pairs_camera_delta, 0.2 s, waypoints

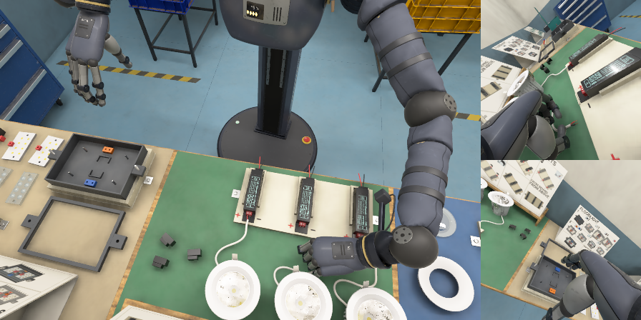R -278 -172 613, 4 50 86, -34 82 -46, 96, tips 15 -12 123, 21 106 124, 4 106 125, -13 107 122, -28 104 102. L 176 225 647, -7 53 84, 99 11 2, 5, tips 17 -33 106, 18 -61 108, 7 -44 74, -10 -40 66, -21 -39 60. Camera 698, -4 -50 -86

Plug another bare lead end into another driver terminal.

R: position x=+0 y=+0 z=+0 | L: position x=+0 y=+5 z=+9 grip=-1 thumb thumb_x=-1 thumb_y=+0 thumb_z=+0 index index_x=+0 index_y=+0 index_z=+0 middle middle_x=+0 middle_y=+0 middle_z=+0 ring ring_x=+0 ring_y=+0 ring_z=+0 little little_x=+0 little_y=+0 little_z=-1
